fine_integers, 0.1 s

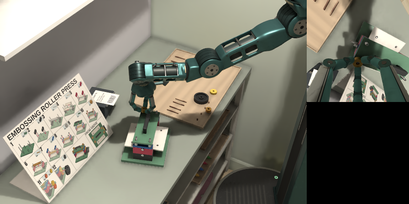R 615 95 135, 0 0 -100, 17 99 0, 19, tips 0 -18 150, 15 9 150, -15 9 151. Base. Camera 451 1415 1303, 7 -76 -65, -99 -10 1
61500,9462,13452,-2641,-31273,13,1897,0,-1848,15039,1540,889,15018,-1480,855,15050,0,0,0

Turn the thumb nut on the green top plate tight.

61409,9467,13514,-2652,-31265,1,599,0,-1806,14991,1493,841,14970,-1386,758,15003,0,0,-1
